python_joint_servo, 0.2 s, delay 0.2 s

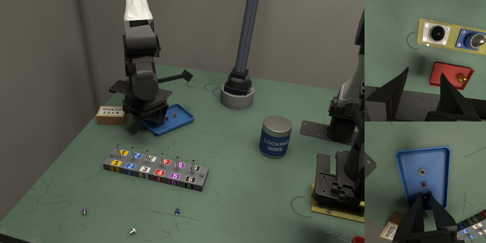R joints 32 -7 136 52 90 58, 200 -166 16, -1 0 -100, 44 90 0, 19. L joints 0 27 72 83 89 3, 397 295 120, -4 -1 -100, -5 100 -1, 75. Camera 899 188 577, -75 -31 -59, -38 92 0
right.servo_j([0.566, -0.129, 2.375, 0.902, 1.569, 1.020])
right.gripper.move(0.019)
left.servo_j([0.003, 0.466, 1.260, 1.451, 1.557, 0.049])
left.gripper.move(0.075)

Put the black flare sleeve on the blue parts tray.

right.servo_j([0.563, -0.129, 2.359, 0.933, 1.567, 1.017])
right.gripper.move(0.021)
